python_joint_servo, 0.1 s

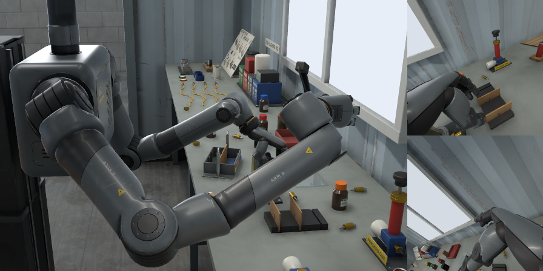R joints 35 45 -15 92 -79 47 -138, 614 -66 403, -8 97 -22, 100 7 -7, 96, tips 17 -13 122, 29 106 123, 6 107 125, -18 107 121. L joints 9 16 -11 118 20 -80 31, 561 163 137, 1 -34 -94, -100 -3 0, 41, tips 17 -18 123, 26 -75 124, 6 -75 124, -13 -40 67. Torso joints 688. Base. Camera 305 -1102 692, 4 94 -33, 100 -5 0
right.servo_j([0.603, 0.788, -0.264, 1.599, -1.383, 0.829, -2.415])
right.gripper.move(0.096)
right.move_thumb(0.017, -0.013, 0.122)
right.move_index(0.029, 0.106, 0.123)
right.move_middle(0.006, 0.107, 0.125)
right.move_ring(-0.018, 0.107, 0.121)
left.servo_j([0.149, 0.274, -0.196, 2.062, 0.348, -1.402, 0.545])
left.gripper.move(0.041)
left.move_thumb(0.017, -0.018, 0.123)
left.move_index(0.026, -0.075, 0.124)
left.move_middle(0.006, -0.075, 0.124)
left.move_ring(-0.013, -0.040, 0.067)
torso.move(0.688)
base.move(0.000, 0.000, 0.000)

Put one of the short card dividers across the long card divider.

left.servo_j([0.112, 0.255, -0.231, 2.023, 0.309, -1.330, 0.548])
